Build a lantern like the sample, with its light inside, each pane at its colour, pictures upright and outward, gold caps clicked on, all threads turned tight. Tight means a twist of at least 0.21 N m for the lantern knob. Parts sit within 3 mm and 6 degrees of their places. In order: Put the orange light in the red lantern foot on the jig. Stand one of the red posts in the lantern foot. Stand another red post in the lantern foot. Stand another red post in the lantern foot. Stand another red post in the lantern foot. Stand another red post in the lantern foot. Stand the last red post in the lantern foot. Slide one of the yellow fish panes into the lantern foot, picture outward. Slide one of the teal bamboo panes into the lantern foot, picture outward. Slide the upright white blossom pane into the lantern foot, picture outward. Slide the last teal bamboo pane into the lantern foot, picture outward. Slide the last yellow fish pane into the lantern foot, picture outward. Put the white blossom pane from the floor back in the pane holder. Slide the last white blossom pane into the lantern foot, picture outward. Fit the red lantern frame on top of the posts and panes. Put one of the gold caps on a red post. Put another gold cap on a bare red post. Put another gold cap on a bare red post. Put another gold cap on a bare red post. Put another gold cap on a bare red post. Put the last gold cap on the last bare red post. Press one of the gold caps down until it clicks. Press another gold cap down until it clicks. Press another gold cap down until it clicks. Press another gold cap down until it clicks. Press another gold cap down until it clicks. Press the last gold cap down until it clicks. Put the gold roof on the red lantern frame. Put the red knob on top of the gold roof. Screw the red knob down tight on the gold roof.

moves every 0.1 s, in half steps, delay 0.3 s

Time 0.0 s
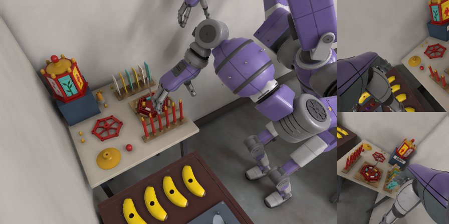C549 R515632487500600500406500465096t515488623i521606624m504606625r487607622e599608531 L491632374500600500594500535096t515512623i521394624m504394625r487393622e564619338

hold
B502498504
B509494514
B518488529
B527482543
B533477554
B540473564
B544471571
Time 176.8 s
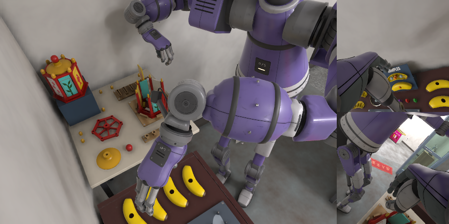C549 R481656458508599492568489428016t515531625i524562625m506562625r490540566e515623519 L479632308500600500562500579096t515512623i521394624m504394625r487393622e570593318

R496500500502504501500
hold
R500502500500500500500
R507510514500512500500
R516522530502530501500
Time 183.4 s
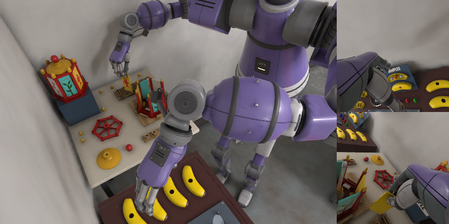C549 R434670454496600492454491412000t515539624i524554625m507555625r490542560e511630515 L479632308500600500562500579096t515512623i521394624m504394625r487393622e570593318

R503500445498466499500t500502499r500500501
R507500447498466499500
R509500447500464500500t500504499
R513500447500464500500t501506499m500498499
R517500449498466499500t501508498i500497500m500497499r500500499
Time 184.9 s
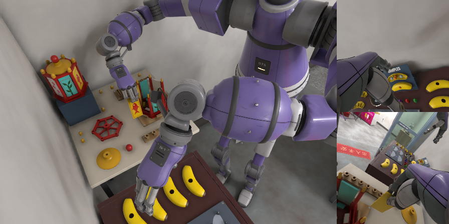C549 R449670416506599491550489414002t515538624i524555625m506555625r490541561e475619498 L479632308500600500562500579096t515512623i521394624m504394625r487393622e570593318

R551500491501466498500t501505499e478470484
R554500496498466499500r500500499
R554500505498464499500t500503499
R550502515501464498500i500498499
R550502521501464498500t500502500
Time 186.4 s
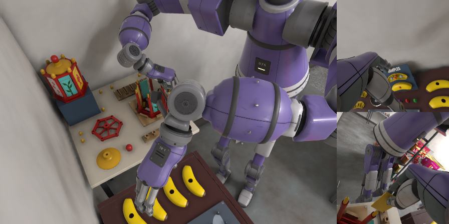C549 R485672430513599500599487494002t515538625i524555626m507555625r490541564e470611495 L479633308500600500562500579096t515512623i521394624m504394625r487393622e570593318

R468518524r500500501
R478512506
R491504501
hold
hold
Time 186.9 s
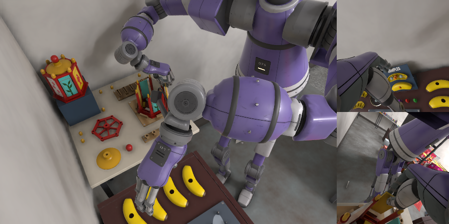C549 R478676441514599501599486501002t515538625i524555626m507555625r490541564e477618501 L479632308500600500562500579096t515512623i521394624m504394625r487393622e570593318

R494496500498500506500
R487494501495502511500
R487498501495504511500
R491504501497504507500
R496512500
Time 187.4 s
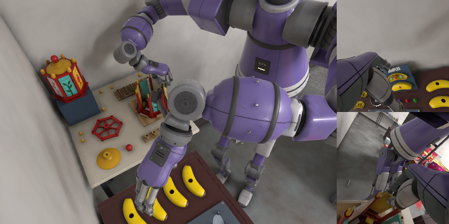C549 R477676441511599500599489501002t515538625i524555626m507555625r490541565e477618501 L479633308500600500562500579096t515512623i521394624m504394625r487393622e570593318

R499518502
R500520500
R500518500
R500512500
R500504500
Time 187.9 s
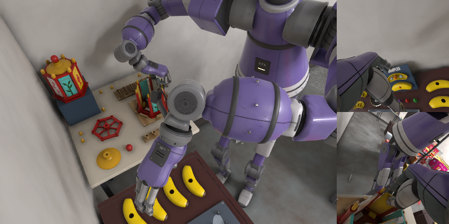C549 R475678441506600498600494499002t515538625i524555626m507555625r490541565e480620502 L479633308500600500562500579096t515512623i521394624m504394625r487393622e570593318

hold
hold
R500500500500498500500t500501500m500499500
Rt500501500i500499500m500499500
Rt500499500i500501500m500501500
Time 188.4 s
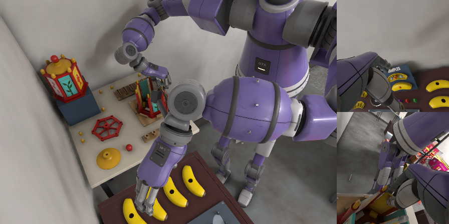C549 R475680441506600498600494499002t515538625i524555626m507555625r490541565e479620502 L479632308500600500562500579096t515512623i521394624m504394625r487393622e570593318

Rt500498500i500502500m500502500
R500498500t500497500i500503500m500503500
R500492500500502500500t500497500i500504500m500504500
R500480500t500495500i500506500m500505500r500500501
R500468500
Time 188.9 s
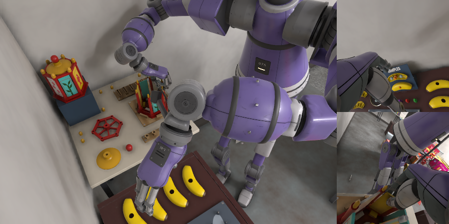C549 R475680441506600498600494500005t515536625i524556626m507556625r490541565e479620502 L479633308500600500562500579096t515512623i521394624m504394625r487393622e570593318

R503444508e509494510
R507424520500502500500e517482522
R517422548502518501500e550482547
R526432578501538503500e595484572
R532458600503556503500e633494577
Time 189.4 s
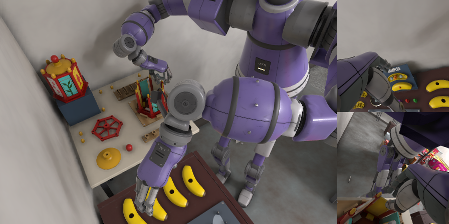C549 R475671442506600498600494499016t515531625i524562626m507562625r490541566e481619503 L479633308500600500562500579096t515512623i521394624m504394625r487393622e570593318

R534482612505568504500e659512564
R535502614507572505500e669518542
R533516607507564503500e651510522
R526532582506540502500
R517538553502514501500
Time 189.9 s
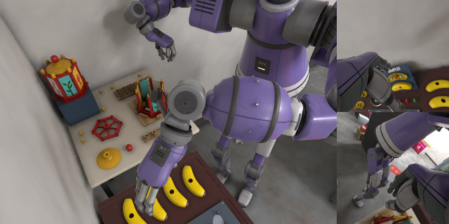C549 R483658466501600497589498455016t515531625i524562626m507562625r490541566e509618519 L479632308500600500562500579096t515512623i521394624m504394625r487393622e570593318

R507528525
hold
hold
hold
B499500500
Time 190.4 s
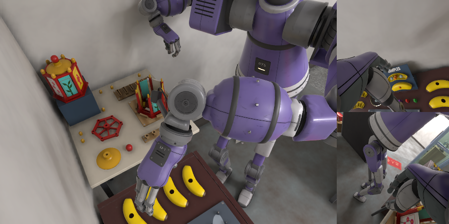C549 R488665482500600500576500435016t515531625i524562626m507562625r490541566e533621521 L479632308500600500562500579096t515512623i521394624m504394625r487393622e570593318

B495502500
B487506500
B478510500
B469514500
B461518500
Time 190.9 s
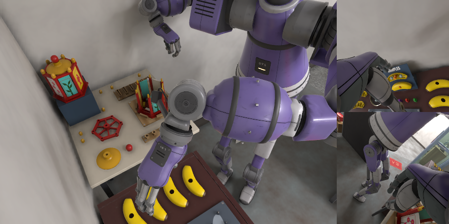C549 R488665482500600500576500435016t515531625i524562626m507562625r490541566e534621522 L480633308500600500562500579096t515512623i521394624m504394625r487393622e570593318

B453521500
B447523500
B443525500
B439527500
R502500501 B438528500
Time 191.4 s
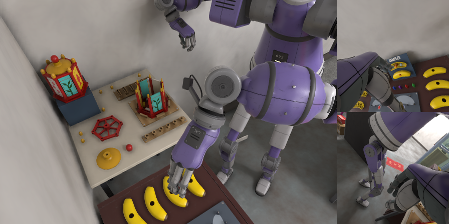C549 R508665492500600500576500435016t515531625i524562626m507562625r490541566e551621531 L500633318500600500562500579096t515512623i521394624m504394625r487393622e588593327

B437529500
B438528500
B441526500
B445524500
B449523500
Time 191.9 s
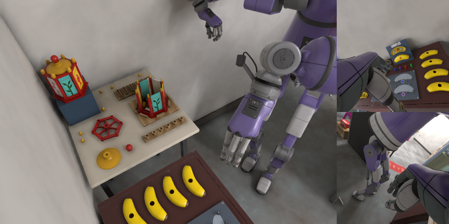C549 R541665509500600500576500435016t515531625i524562626m507562625r490541566e583621547 L532632336500600500562500579096t515512623i521394624m504394625r487393622e619593344

B455521500
B462517501
B470513501
B479509500
B488505499
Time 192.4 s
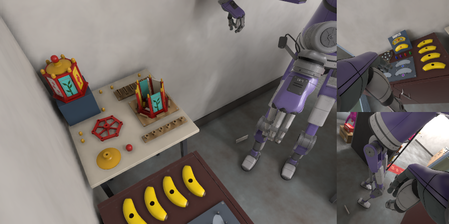C549 R568665523500600500576500435016t515531625i524562626m507562625r490541566e611621562 L560632350500600500562500579096t515512623i521394624m504394625r487393622e648593358

hold
hold
hold
hold
hold
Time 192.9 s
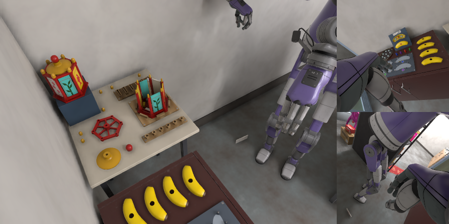C549 R576665528500600500576500435016t515531625i524562626m507562625r490541566e621621567 L567632354500600500562500579096t515512623i521394624m504394625r487393622e657593364

hold
hold
hold
L514510514
L528520531
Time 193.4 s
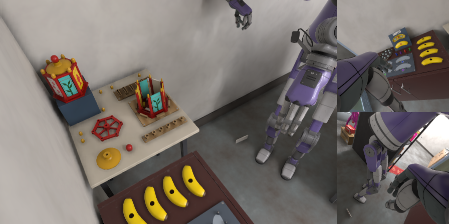C549 R575665527500600500576500435016t515531625i524562626m507562625r490541566e620621567 L567632354500600500562500579096t515512623i521394624m504394625r487393622e657593364

L543530546
L549532553
L543530548
L529522534
L516512520
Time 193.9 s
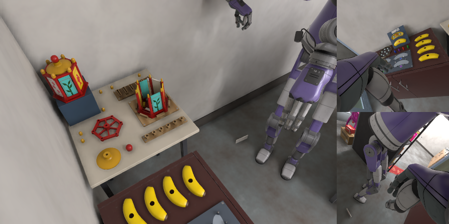C549 R575665527500600500576500435016t515531625i524562626m507562625r490541566e621621567 L574637361500600500562500579096t515512623i521394624m504394625r487393622e662595362

hold
hold
hold
hold
hold
R500502500
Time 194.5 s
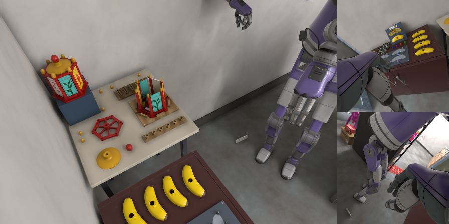C549 R575665527500600500576500435016t515531625i524562626m507562625r490541566e621621567 L579641367500600500562500579096t515512623i521394624m504394625r487393622e666597360

R500506500503504497500
R500510500507510494500
R501516503510516491500e499510497
R501522503513520490500e500516496
R502526501516524487500e493518495
R504530502520530484500e490518492
R504536500523534481500e490520492
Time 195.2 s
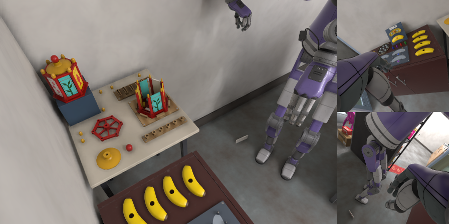C549 R575667528504600504572500430016t515531625i524562626m507562625r490541566e620621567 L579641367500600500562500579096t515512623i521394624m504394625r487393622e666597360

R505542498528538479500e491526490
R506544496531540478500e489526489
R509548495533542477500e492528488
R510552491538546477500e486528486
R512552488542548476500e485528485
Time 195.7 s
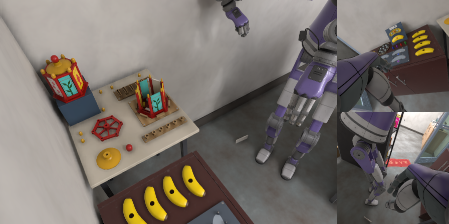C549 R577676528523595520549506413016t515531625i524562626m507562625r490541566e618627565 L579641367500600500562500579096t515512623i521394624m504394625r487393622e666597360

R512554486547548476500e485530483
R513558484549550477500e486532481
R514560482552552480500e487532479
R516562478556552480500
R514562476559550483500
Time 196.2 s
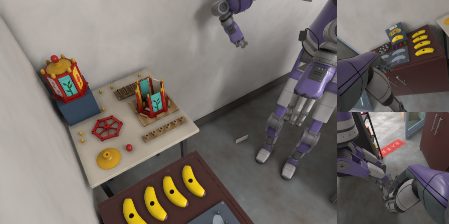C549 R581690526555575535514534407016t515531625i524562626m507562625r490541566e614635561 L579641367500600500562500579096t515512623i521394624m504394625r487393622e666597360

R514566476562550487500
R513566475564550492500
R512566477566550497500e482526475
R511566479566546504500e480522476
R508566482564544507500i500499500e480524474
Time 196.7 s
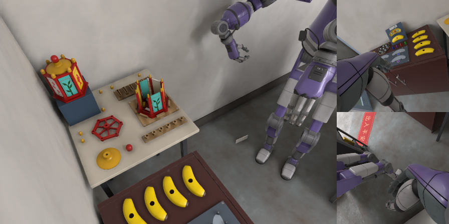C549 R586705521584543534485577438016t515531625i524562626m507562625r490541566e609643555 L579641367500600500562500579096t515512623i521394624m504394625r487393622e666597360

R504568484566544513500e481524473
R500564489564540518500e480522474
R497560492560536523500e480518474
R493560495558536528500e482518475
R488554497555532534500e482516475
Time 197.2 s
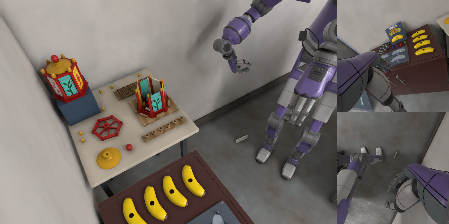C549 R589723515594529516470595504016t515531625i524562626m507562626r490541566e603651547 L579641367500600500562500579096t515512623i521394624m504394625r487393622e666597360

R486550503553530535500e482514475
R481544505545526538500r500499500e481512477
R478540506540524538500e483510478
R475536507538522540500e485510479
R471530507531518539500e486508481
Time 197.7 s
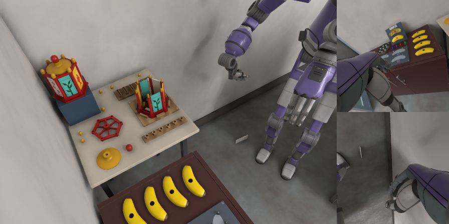C549 R587739513588547507459568561016t515531625i524562626m507562626r490541566e598656540 L579641367500600500562500579096t515512623i521394624m504394625r487393622e666597360

R471526507527516539500e487508484
R472520506523514538500e486506486
R474516504518512534500e488504486
R476512505516510530500e490504487
R477510503513508527500e492502488
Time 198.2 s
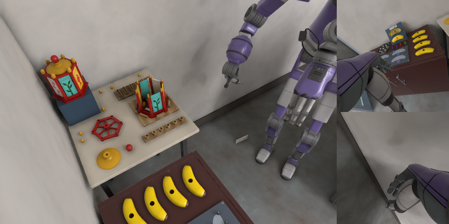C549 R579749516568573511456528585016t515531625i524562626m507562626r490540566e593658535 L579641367500600500562500579096t515512623i521394624m504394625r487393622e666597360

R481508505510506522500e493502491
R484504502506504516500e496502494
R491502501504502510500e497502497
R496502500501502507500
hold
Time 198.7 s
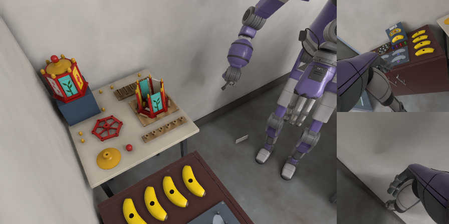C549 R572753517547586518459504591016t515531625i524562626m507562626r490540566e591659531 L579641367500600500562500579096t515512623i521394624m504394625r487393622e666597360

hold
hold
R502502501 L500502500
R501506503 L500510500
R503514503503500499500e507518499 L500520500e498520495
R503522503e511528500 L500526500501500498500e496530490
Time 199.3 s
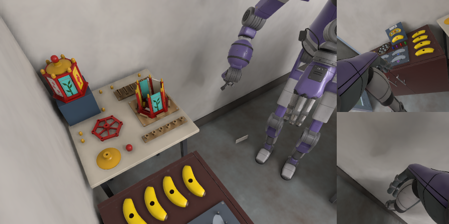C549 R570754517543588518460500592016t515531625i524562626m507562626r490540566e590659531 L579641367500600500562500579096t515512623i521394624m504394625r487393622e666597360

R503528503e509536504 L501534498e495538487
R500530500e507536503 L498528499e495536487
R502538501e506542500 L499540502e495546487
R498544499500500500500e508546497 L500542500502500501500e495550487
R498550499e508550492 L500550500e496552488
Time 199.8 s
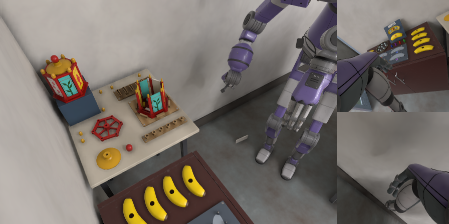C549 R571759519544588520460499592016t515531625i524562626m507562626r490540566e592664531 L579648367501600501562499579096t515512623i521394624m504394625r487393622e665603358

R501548498e507548494 L500548500500500500500e496548490
R500544500e505544498 L500544500e495546491
R498540499e504542500 L500536500e495544491
R499542497e505544498 L500538500e497546492
R501542498e505544498 L500542500e497546492
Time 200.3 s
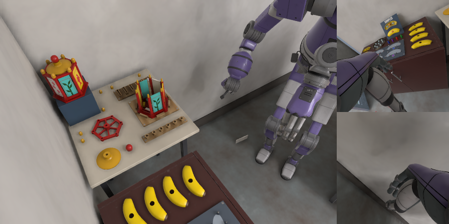C549 R571772519544588520460499592016t515531625i524562626m507562626r490540566e594677530 L579661367501600501562499579096t515512623i521394624m504394625r487393622e663616355

R500542500e505544498 L500542500e496546494
R498542499e505542498 L500540500e496544494
R498542499e506542496 L500540500e498542495
R498540499e505540498 L500540500e498542495
R500542500e506542496 L500542500e498544495
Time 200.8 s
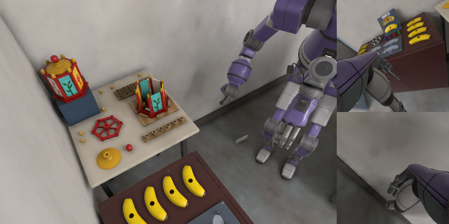C549 R571783519544588520460499592016t515531625i524562626m507562626r490540566e596689529 L579672367501600501562499579096t515512623i521394624m504394625r487393622e662629353

R501542498e506540496 L500542500e498544495
R500540500e503540497 L500540500e498542495
R500542500e503540497 L500542500e498542495
R500542500e504540495 L500542500e498542495
R498540499e504538495 L501540498e498540495
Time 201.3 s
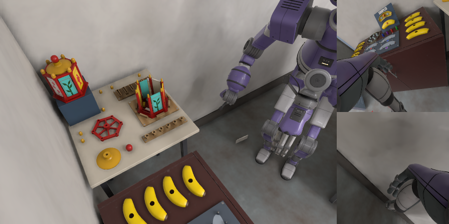C549 R571794518544588519460499592016t515531625i524562626m507562626r490540566e597700528 L579683367501600501562499579096t515512623i521394624m504394625r487393622e662640352

R498540499e504540495 L499540497e498542495
R501542498e505540498 L498540499e496542494
R500544500e506542496 L499542502e496544494
R500544500e506542496 L500544500e496546494
R500542500e504540495 L500544500e497544492
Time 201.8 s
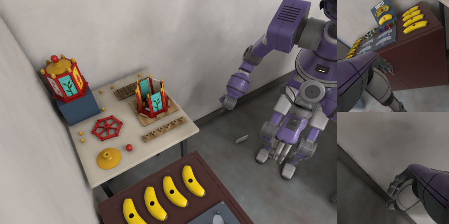C549 R571805518544588519460499592016t515531625i524562626m507562626r490540566e598711526 L579694367501600501562499579096t515512623i521394624m504394625r487393622e661652350

R501542498e503540497 L500544500e497544492
R500544500e504542495 L500544500e495546491
R500542500e505542498 L500542500e495546491
R500542500e505542498 L500542500e493546491
R500542500e503542497 L498542499e493546491
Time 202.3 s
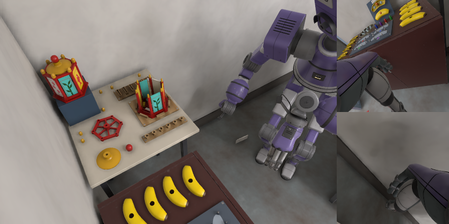C549 R571817518544588520460499592016t515531625i524562626m507562626r490540566e599722525 L579706367501600501562499579096t515512623i521394624m504394625r487393622e660664348

R499544497e504542495 L498544499e493546491
R498544499e504542495 L500542500e493546491
R500542500e506542496 L500540500e493546491
R500540500e507542499 L500540500e493546491
R500540500e507542499 L500540500e491544490
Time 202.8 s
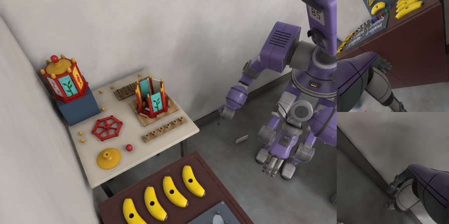C549 R571829518544588519460499592016t515531625i524562626m507562626r490540566e600734524 L579717367501600501562499579096t515512623i521394624m504394625r487393622e658676346

R500544500e506544496 L500544500e491548490
R500544500e506544496 L500544500e491548490
R499542497e508542497 L500540500e491546490
R500542500e509544495 L500540500499500502500e491546490
R498542499499500502500e510544496 L500540500e491546490
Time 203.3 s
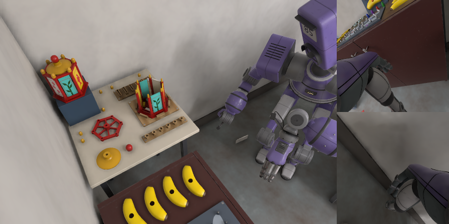C549 R571840518544588519460499592016t515531625i524562626m507562626r490540566e601745523 L579728367501600501562499579096t515512623i521394624m504394625r487393622e656689343

R498536499e512542498 L500536500e489542489
R501530498e513538499 L502528501e487538490
R501524498e512530496 L500520500e490528494
R500518500e511522494 L500516500498500499500e494518498
R500510500e512512492 L499510502
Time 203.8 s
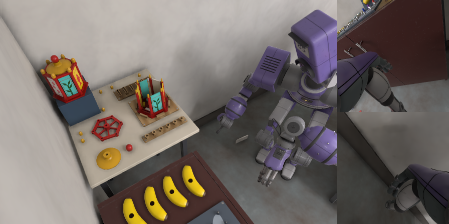C549 R570850518543588519460499592016t515531625i524562626m507562626r490540566e603757522 L579738367500600501562500579096t515512623i521394624m504394625r487393622e654701340

R500504500498500499500e509506493 L501504503
hold
L501502498
R500502500
hold
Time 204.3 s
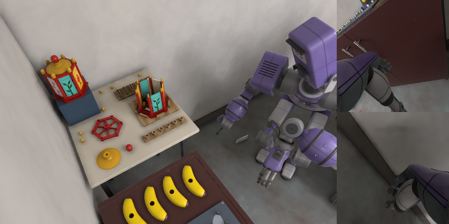C549 R570853517543588518460500592016t515531625i524562626m507562626r490540566e606762520 L579741368500600500562500579096t515512623i521394624m504394625r487393622e652705339

R500504500 L500504500
R500514500e520522484 L498516499e500512496
R502530501e536544470 L498532499e495528491
R502544501e538556460 L499546497e493540491
R498548499e529556456 L500550500e495542491
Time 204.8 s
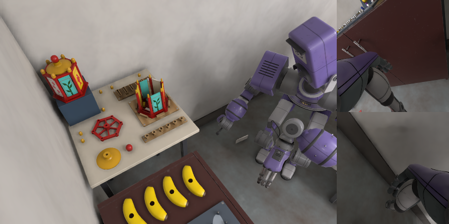C549 R570854518543588519460500592016t515531625i524562626m507562626r490540566e606762520 L579741367500600500562500579096t515512623i521394624m504394625r487393622e652705339

R500544500e522550462 L500544500e495538491
R501540498e521546465 L500538500e495534491
R500536500e522544464 L502532501e496530494
R500528500e524540462 L501524503e496524494
R500512500e519522471 L499512502
